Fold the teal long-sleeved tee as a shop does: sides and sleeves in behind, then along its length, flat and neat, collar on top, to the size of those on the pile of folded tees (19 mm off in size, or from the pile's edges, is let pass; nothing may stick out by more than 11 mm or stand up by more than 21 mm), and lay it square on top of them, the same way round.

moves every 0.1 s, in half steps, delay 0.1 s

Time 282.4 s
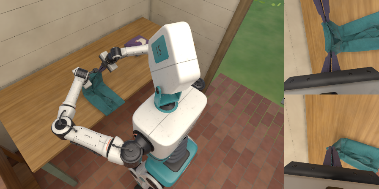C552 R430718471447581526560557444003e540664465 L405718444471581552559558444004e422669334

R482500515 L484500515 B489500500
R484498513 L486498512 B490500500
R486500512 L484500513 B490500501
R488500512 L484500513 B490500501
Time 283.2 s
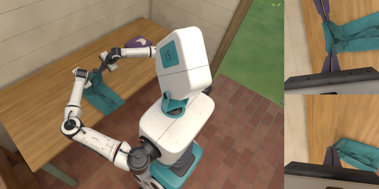C552 R430718471447581526560557444003e541665456 L405718444471581552559558444004e431669334

R491500508 L493500507 B495500500
R493500507 L493500507 B495500500
R495500507 L493500505 B496500500
R494500503 L494498503 B497500500
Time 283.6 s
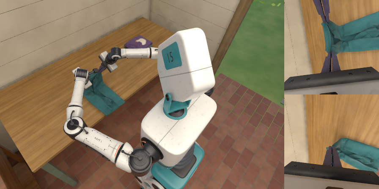C552 R430718471447581526560557444003e541666454 L405718444471581552560558444004e433670335

R496500503 L496500503 B497500500
R498500502 L496500503
R498498502
hold
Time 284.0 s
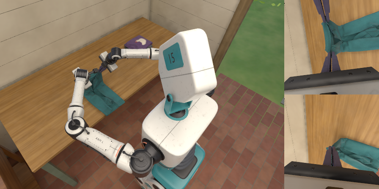C552 R430718471447580526560558444003e541666453 L405718444471580552559558444004e434670335

hold
L500500500
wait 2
R502502498 L502502498
R505502495 L505502495
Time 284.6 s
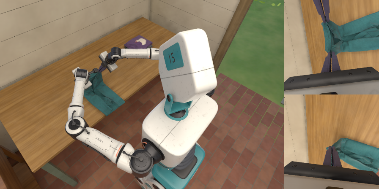C552 R430718471447580526560558444003e541666453 L405718444471580552560558444004e434670334

R511504490502500502500 L511504490502500502500
R516506487503500504500 L516506485503500504500
R521510482503500504500 L519510481503500504500
R525514478505500503500 L523514478505500503500
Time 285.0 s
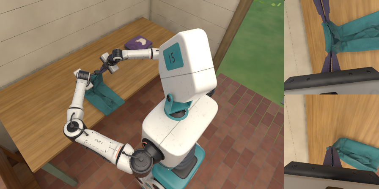C552 R432719469445579527559559445003e545666455 L407719441469579553558560445004e432670330

R527516477505500505500 L525516478505500503500
R527516477505500505500 L525516478503500504500
R525518478 L525518478503500506500
R523520478503500504500 L523520478503500506500
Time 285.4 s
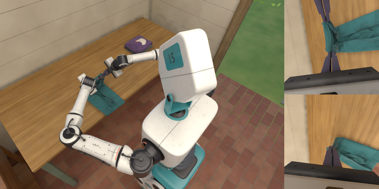C552 R438722463442576530556564447003e551667459 L413722436467576555557563447004e430673323

R523522480505502503500 L521522478503500504500
R523522480 L521522478502500502500
R523524480502500502500 L523522480502500502500
R521524480503498504500 L521524480503500504500
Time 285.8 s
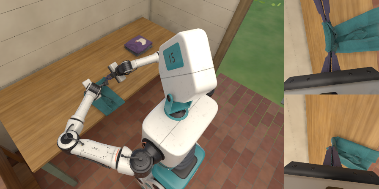C552 R443727459441574532555566448003e555670460 L418727431465574557555566448004e428676318

R521526480503500504500 L521528480503500504500
R521526480503500504500 L521528480503500504500
R519528481 L519528481502500502500
R519528481502500502500 L519526481502500502500
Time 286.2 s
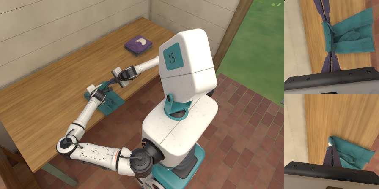C552 R448733454439572533553568450003e558674461 L423733427463572559553568450004e428679315

R521526480502500502500 L521526480502500502500
R521526482502500502500 L521528480
R521528482502500502500 L521528480500500502500
R521530480e506514501 L521528480
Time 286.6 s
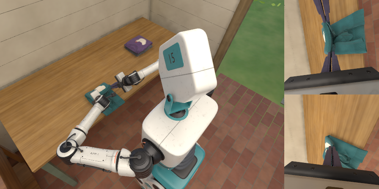C552 R452739450438571534552570451003e560678462 L427739423462571560552569451004e428683312

R521528480e502508500 L519528481
R519528481e506514501 L519528481502500502500
R519528483e506522499 L519528481
R519528483502502502500e504520499 L519530483
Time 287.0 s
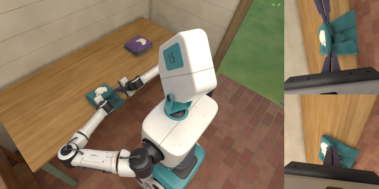C552 R457745446438570534552570451003e561681462 L432745418462570560552571451004e428687309

R518530483 L518530483
R516530483 L516530485
R514526486 L514526488
R511522490 L511522490
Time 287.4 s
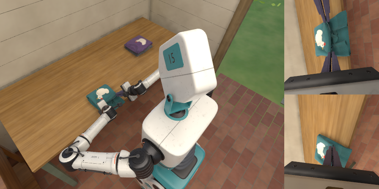C552 R461752442438570535552571452003e561685461 L435752415462570560552571451004e429691308

R507516495 L507516493e502504502
R506510497 L505510495e500498502
hold
hold
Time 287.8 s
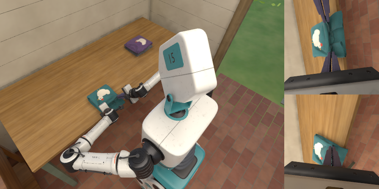C552 R462755441438570535551571452003e561687461 L437755414461570560551571451004e429692308

hold
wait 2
L498498500
hold
hold
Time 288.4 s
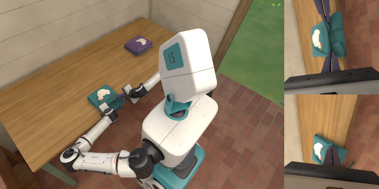C552 R462755441438570535551571452003e561687461 L437755414462570560551571451004e429692308

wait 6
R500500500490500489500 L500502500491498491500
R500502500481500481500 L500502500481498481500
R498500500478500475500 L498500500476500476500
R500500500475500474510 L500500500475500474510
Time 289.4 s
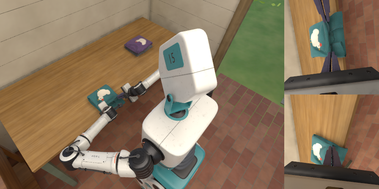C552 R462755441445578529558561445003e560682461 L437755414468578553558561446004e428687311

R500500498475500474500 L500500500475500474509
R500500498475500474514 L500502500475500474514
R502502498475500474500 L502502500475500472500
R504502497474500474516 L506502497475500472506
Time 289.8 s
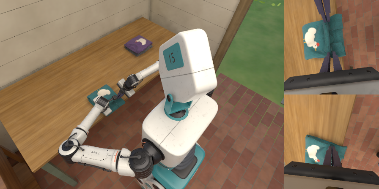C552 R462755441462592513568537436015e555678460 L436755414485592537568537436014e429683317

R507504495475500474500 L507500495478500475500
R511504490478500477500 L511502492478500477500
R512504486483500481500 L512504488483500481500
R514502486488500486500e483494493 L514502486488500486500
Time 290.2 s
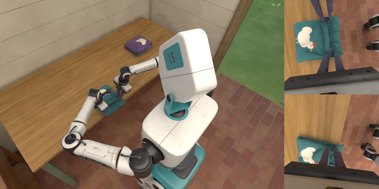C552 R464756439480598495572512432019e549678458 L438755412504598521572512432020e431682324

R518502483492500491500e496494499 L516502483491500491500
R518500485495500495500 L518500485
R518500485 L520502485498500498500
R518502483 L517504481
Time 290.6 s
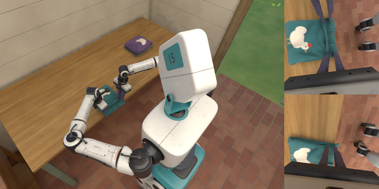C552 R467756436486598490573503431019e550678458 L442756409509598515573504431020e430683324

R519502483 L517502481
R519500483 L519500483
R518498483503500504500 L519498483503500504500
R518496483505500507504 L519496483505500507504
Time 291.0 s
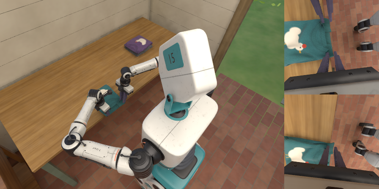C552 R471756432485598490573504432019e553677459 L446756405509598515573504432020e429683320

R521492480512500512500 L521492480510500513500
R525488480517500518510 L521488478517500518510e489488459
R525484478520500521500 L522484476522500521500e491486459
R523482478522500521500 L523480480522500523500
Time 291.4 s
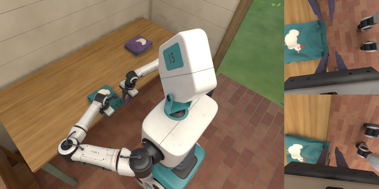C552 R476754428474597501571519433029e560675462 L451754400498597526572519433030e427680311

R512486486512500514500 L515486490514500514500
R503496495503500506500
hold
hold
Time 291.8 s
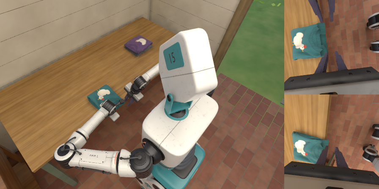C552 R479752425465593508569531435029e561674463 L453752398489593534570531435030e427680309

R519496517503498506505 L491496483507502503504
R540492536504496514510 L481492469515504506510
R554488548505494521500 L473490458519506507500
R559488553506494523516 L470488452521506507516
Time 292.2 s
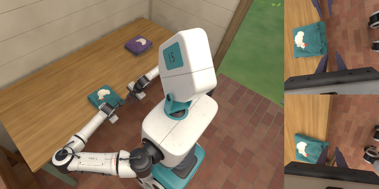C552 R484751430459591510568538437029e577675466 L450750394488590541567538436030e426680296

R563488555506494523500 L469488448523506506500
R563488555506494523504 L469488448524506508504
R555488550505496521500 L473488456522504509500
R545490541505496517500 L478490465517504505500
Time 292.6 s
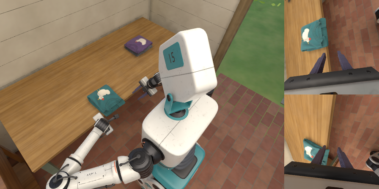C552 R498748442442581511562553442049e607676462 L443748383485581557562553442050e431680272

R526496522504498510500 L487496480
R507500507
L498502500500500500500
hold
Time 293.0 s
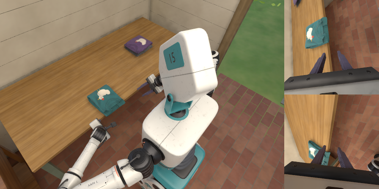C552 R503747446437577512560558444049e614675460 L441747379485577562560557444050e433680266

hold
hold
L507500503502500498500
L517502507503500491500
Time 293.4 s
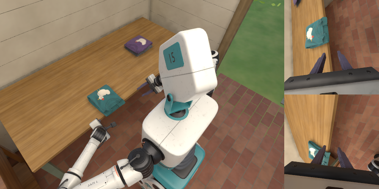C552 R503747446437577512560557444049e614675460 L441747379484577562560557444050e433680266

L533506515505502483500
L550508522508502474500
L567504528511502466500
L581498536513502457500
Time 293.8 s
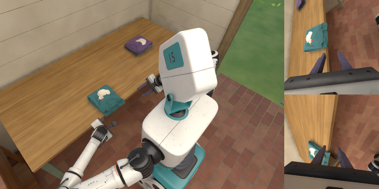C552 R503747446437577512560557444049e614675460 L450748383497575566568550446050e433682268

L590490542516500449500
L594480546519496440500
L593466548522492434500
L584452553523488429500
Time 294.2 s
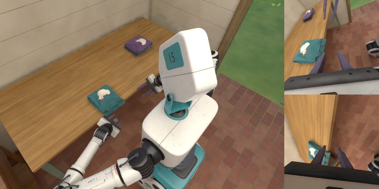C552 R503747446437577512560557444049e614675460 L470745392525562575584524452050e432687272

L572438555524484425500
L555432554526480421500
L535428551526476421500
L506432548526470421500
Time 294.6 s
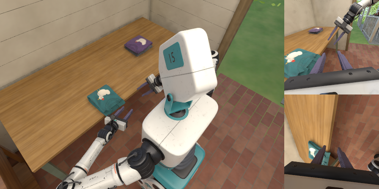C552 R503747446437577512560557444049e614675460 L484733403540531586592485463050e433694276

L477440544523464419500e513550520
L453458536520458422500e517552518
L435478523517454426500e522556513
Re500494500 L420502509513450431500e528558510
